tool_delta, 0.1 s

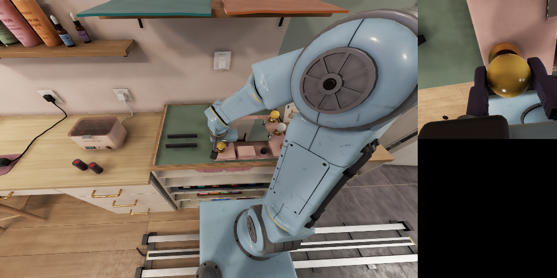R 33 496 364, -1 99 14, 100 1 5, 42. Base. Camera 576, 0 79 62, 100 0 0

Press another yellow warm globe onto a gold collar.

R500500500500500500515 B500500500
